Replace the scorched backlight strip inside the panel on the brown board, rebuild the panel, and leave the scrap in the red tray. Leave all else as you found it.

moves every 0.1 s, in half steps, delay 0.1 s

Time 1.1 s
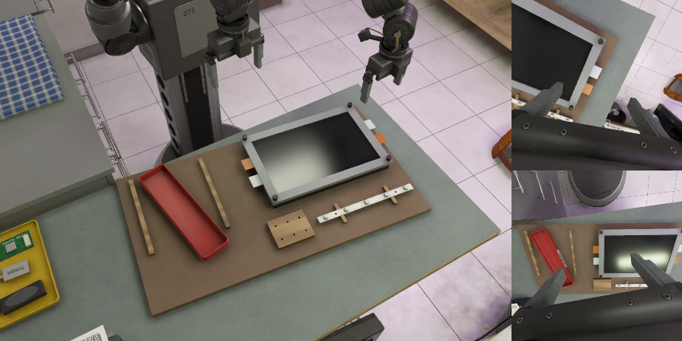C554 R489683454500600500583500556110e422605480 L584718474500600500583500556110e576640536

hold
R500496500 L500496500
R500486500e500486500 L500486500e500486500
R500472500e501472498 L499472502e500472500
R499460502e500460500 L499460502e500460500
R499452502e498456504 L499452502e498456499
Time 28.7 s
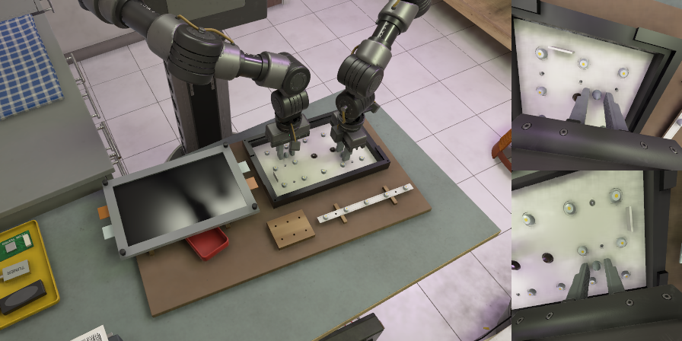C554 R521755450500600500407500462025e469655438 L561755450500600500538500407025e591654492

R500498500500500500500
R500498500
L500500500
hold
hold
R500492500e500488500
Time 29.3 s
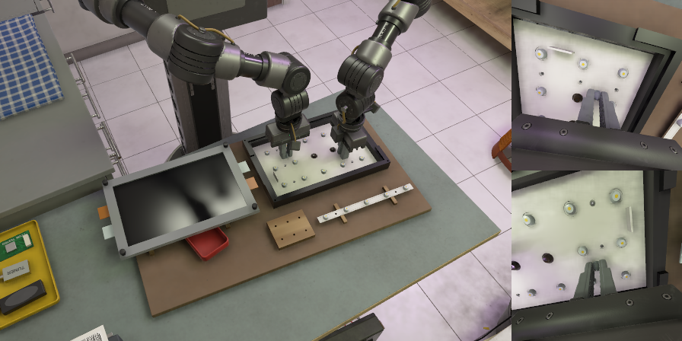C554 R521755450500600500407500462011e469655439 L561755450500600500538500407011e591654492

R500486500e500484500 L500502500
R500486500
R500492500
R500508500
R500512500
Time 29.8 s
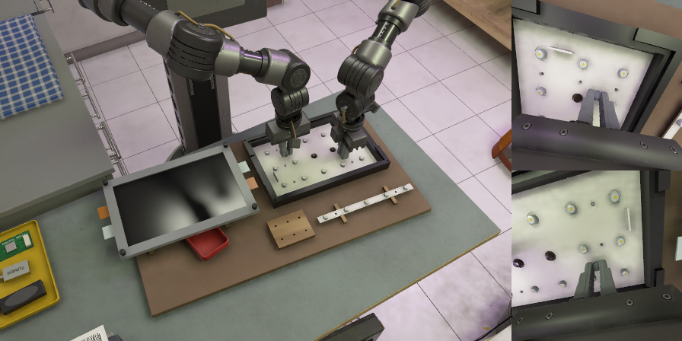C554 R521753450500600500407500462011e469653439 L561755450500600500538500407011e591654492

R500510500 L500494500
R500508500 L500486500
L500486500
hold
R500500500
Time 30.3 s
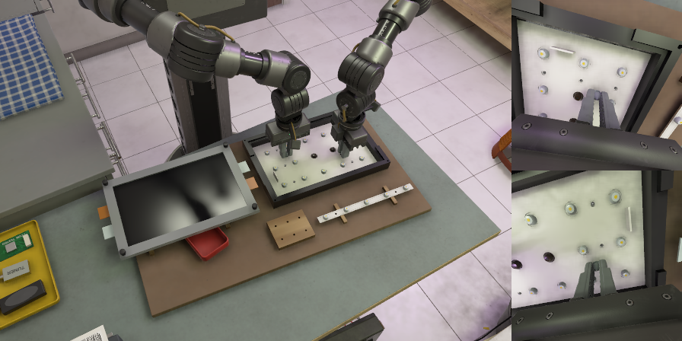C554 R521754450500600500407500462011e469653439 L561753450500600500538500407011e591653493

R500496500
hold
R500496500
hold
hold
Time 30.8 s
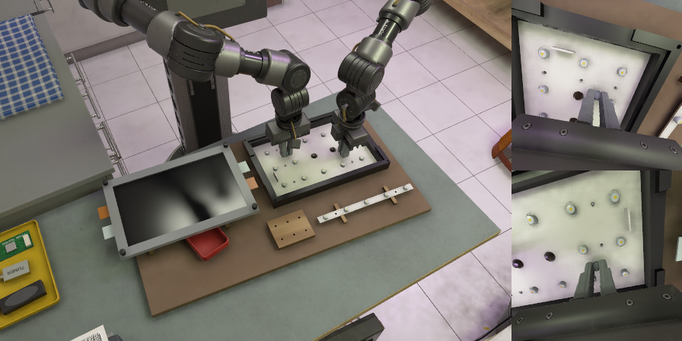C554 R521753450500600500407500462011e469653439 L561753450500600500538500407011e591652493

R500478500 L500478500
R496458501 L504458499
R472454509 L528454491
R443464519 L552464484
R424478526 L574480474
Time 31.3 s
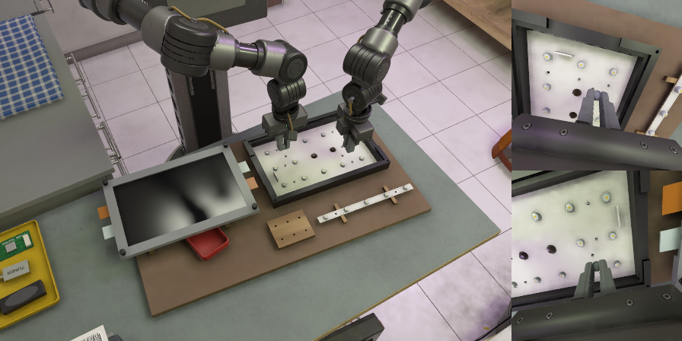C554 R515744452501600499407500462011e464646434 L567744448500600500538500407011e593647495

R411494527e450484464 L587494470e503492507
R413500526 L587500470
R420502525 L578498475
R439502520 L558502483
R458506514 L539506489
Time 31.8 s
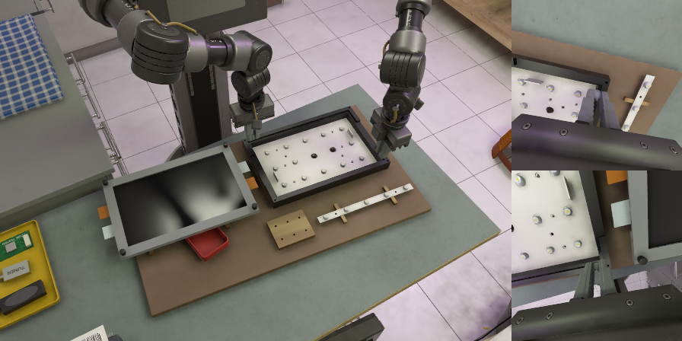C554 R496744458501600500407500462011e454644427 L587744441500600500538500407011e594646496

R478506508 L520504494
L507502497
hold
hold
R500508500 L498506500
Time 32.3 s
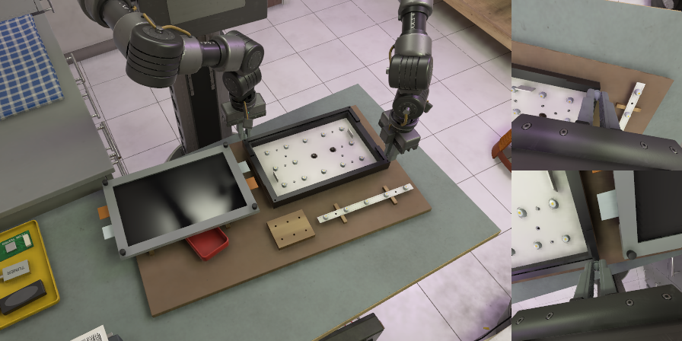C554 R492744459500600500407500462011e451645426 L591745440500600500538500407011e593648495

R500516500 L498516500
R500518500 L500520500
R502516500 L500516500
L500508500
hold
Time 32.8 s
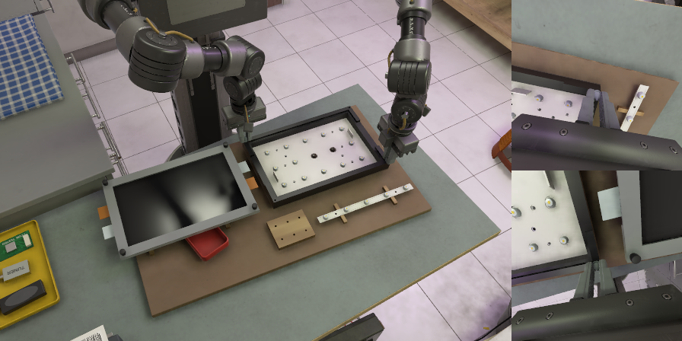C554 R492748459500600500407500462011e452647426 L591748440500600500538500407011e593650495

hold
R500500500500500500514 L500500500500500500514
L500500500
hold
hold
R498496500 L500494502
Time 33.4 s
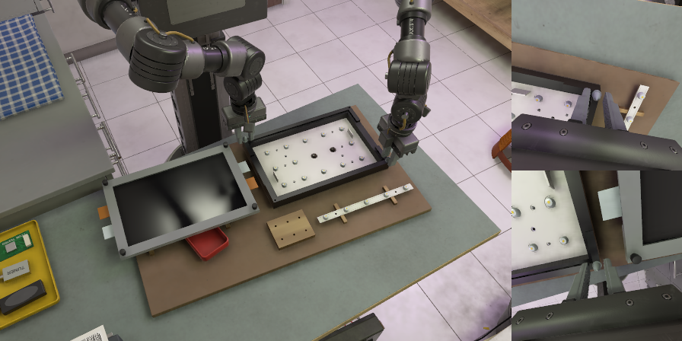C554 R492748459500600500407500462025e452648426 L591748440500600500538500407025e593650495

R501480496 L500476502
R509462487 L503456507
R527468465 L511458527
R547484440500500500489 L519470547500500500503
R558494424 L525484558
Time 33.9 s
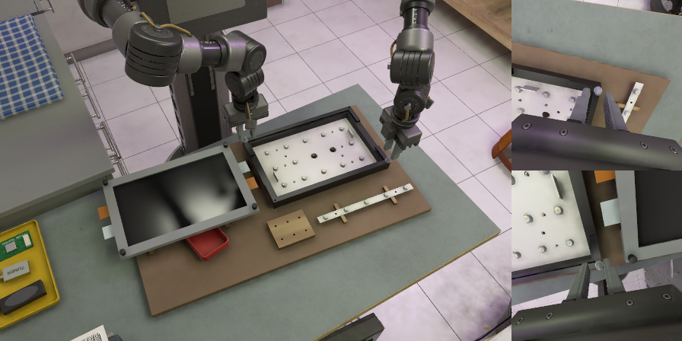C554 R496743454500600500407500462025e451643426 L592741444500600500538500407025e598645501

R563498419e520496512 L529492561e534482556
R561502418e527498518 L526498556
R556508421 L518496544
R540534445 L509498526
R522558470
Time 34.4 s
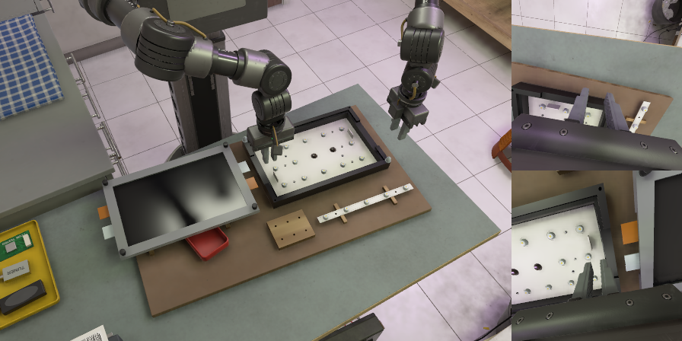C554 R511743434500600500407500462014e457644429 L598739457500600500538500407028e604642512

R509560487
R501548496
R498526500
R500506502
R500500502
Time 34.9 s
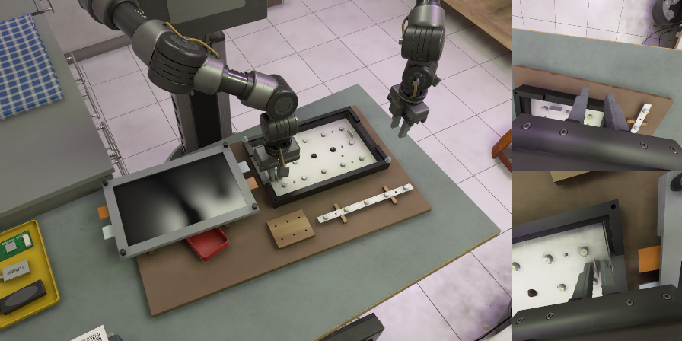C554 R514755430500600500407500462014e460654431 L598739458500600500538500407028e605642513

hold
hold
R500500500500500500486
hold
hold
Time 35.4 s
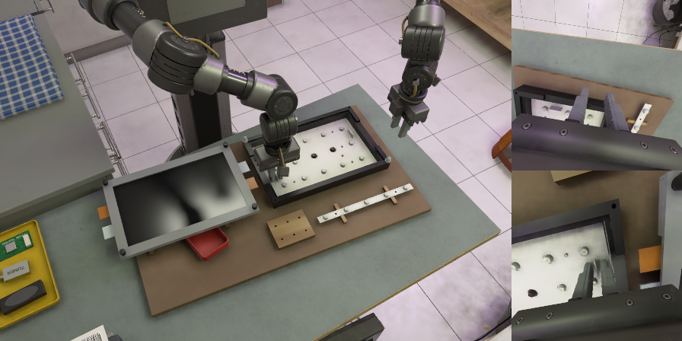C554 R514755430500600500407500462008e460654431 L598739458500600500538500407028e605642513

hold
R500490500
R500474500
R498448500
R494424499
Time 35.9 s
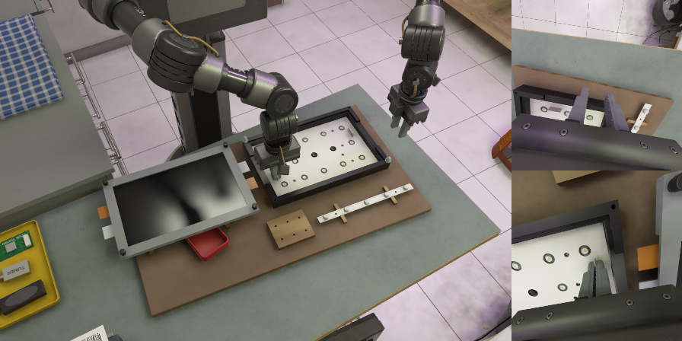C554 R514753430500600500407500462001e460652431 L598739458500600500538500407028e605642513

R473424491 L488498500
R440442476 L464498497
R411464464 L436500493
R398478457e409468457 L412500491
R394484457e405472463 L398498488
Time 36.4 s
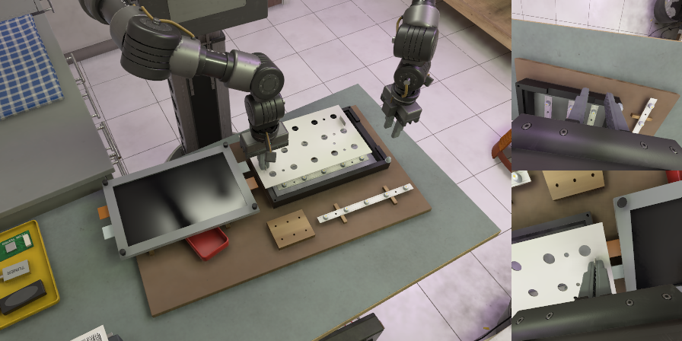C554 R503737426500600499407500462001e447640424 L592739458500600500537500407028e604642511

R396486459e401480466 L394500489
R400486460e403484473 L394500491
R398488459e402484479 L392500491
R396488459e403484485 L400510490
R396486459e402484491 L414524491
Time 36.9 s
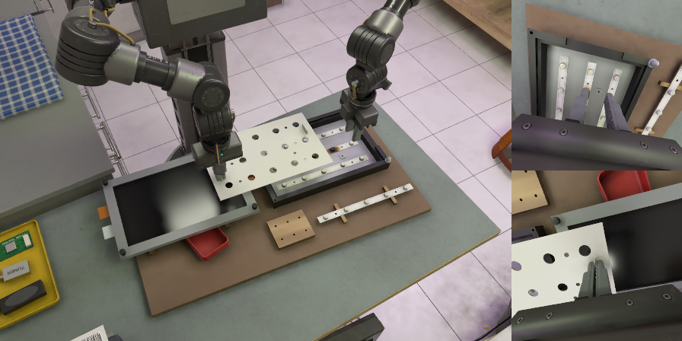C554 R475733415500600499407500462001e421634416 L563739455500600500538500407028e595642498

R398486459e405486497 L442536495
R398486459e406490502 L474544499
R402486460e409490506 L496536501
R409486464e415494510 L502516500
R422488470e425510508
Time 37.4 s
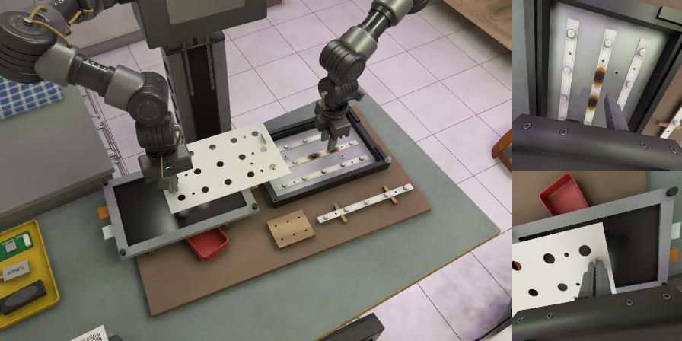C554 R447730403500600500407500462001e395630415 L550748453500600500538500407028e588649490

R439492478e442512507
R462496484e469510504
R485498493
hold
hold
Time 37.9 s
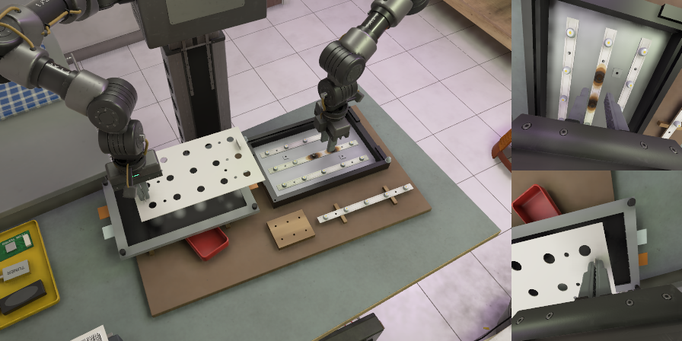C554 R433728398500600500407500462001e381632417 L550748453500600500538500407028e589649490

hold
L500514500
L500528500
L500534502
L502532500
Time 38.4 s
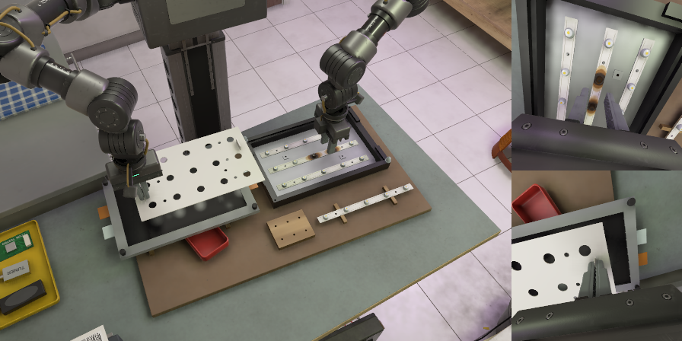C554 R433728398500600500407500462001e382632417 L550751453500600500538500407028e588651490

L502524500
L500516502
L498508500
hold
L500500500500500502472
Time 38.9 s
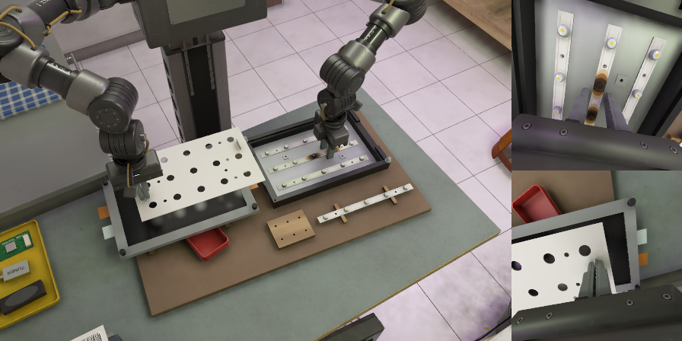C554 R434728398500600499407500462001e382632417 L551757453500600500538500407027e588655489

hold
L500500500500500500500
L500502500
L500498500
L500484500
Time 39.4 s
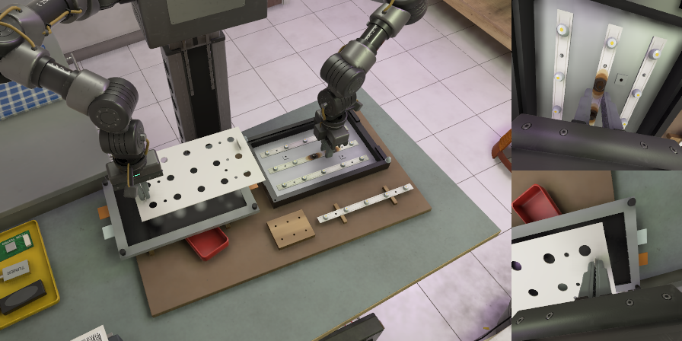C554 R434728398500600499407500462001e382632417 L550757453500600500538500407017e588655489

L500466500
L500444500
L498428498e501444506
L489428473
L476442444
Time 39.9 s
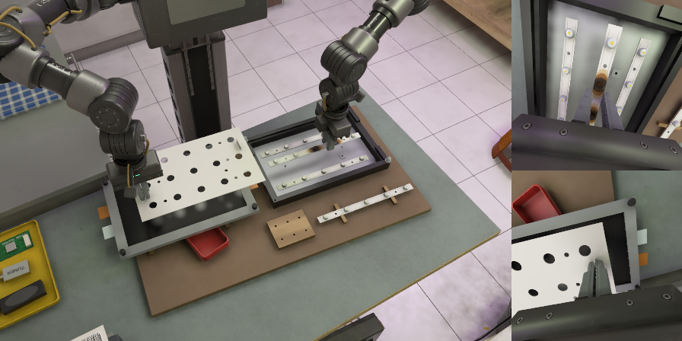C554 R434728398500600499407500462001e382632417 L550744452500600500537500407017e588645490

L467468420
L462488405
L461500400
L461500400
L460500402
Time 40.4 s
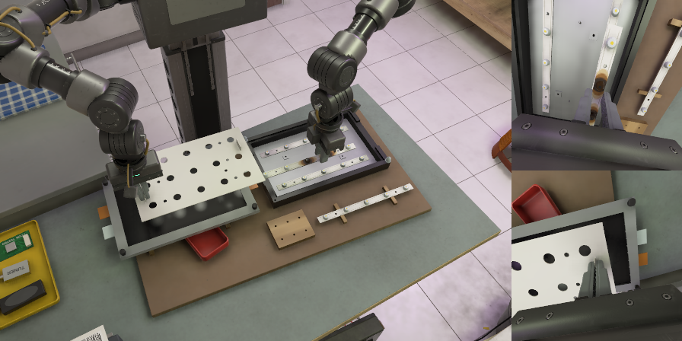C554 R434728398500600500407500462001e382632417 L542738432500600501537501407017e573644478

L460502402
L462506403
L465514409e363534461
L474536436e388550470
L485558462e421566486
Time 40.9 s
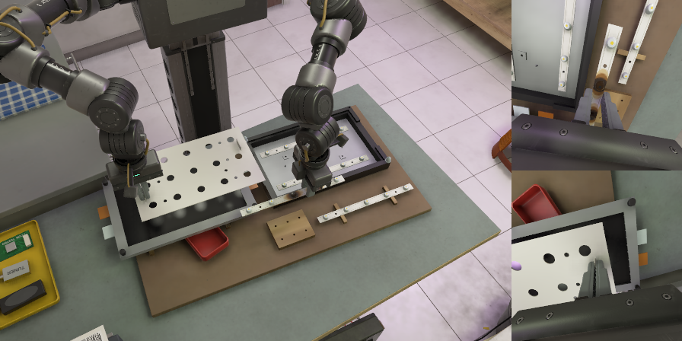C554 R434728398500600499407500462001e382632417 L532739407499600501538501407017e542650465

L497566485
L503554496
L504536499
L502520500
L500510500
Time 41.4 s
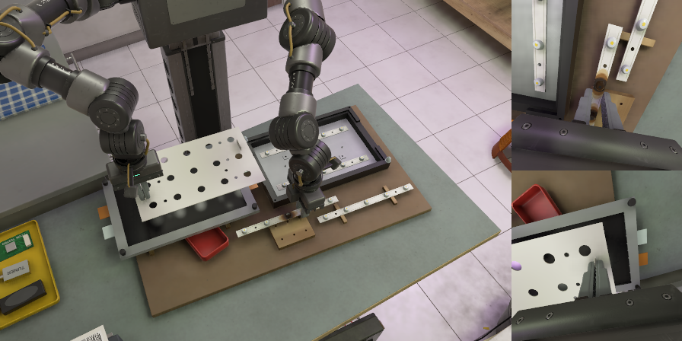C554 R434728398500600499407500462001e382632417 L530752401500600500538500407017e529664463

L500508502
hold
hold
hold
hold
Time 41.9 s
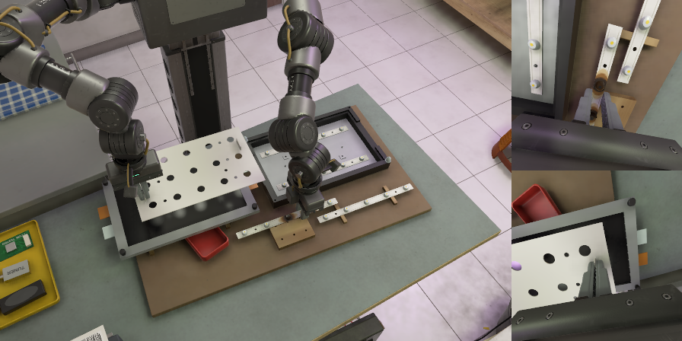C554 R434728398500600499407500462001e382632417 L530754402500600500538500407017e529665463

L500500500500500500511
hold
hold
hold
L502490500
L502470500
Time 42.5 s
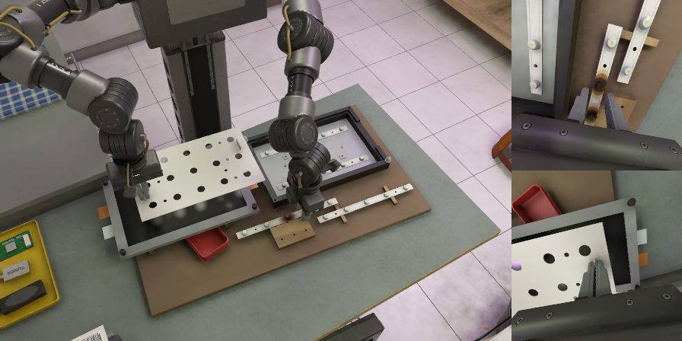C554 R434728398500600500407500462001e382632417 L530754402500600500538500407028e529665463

L516456503
L545458511
L572470518
L589486522
L597498523
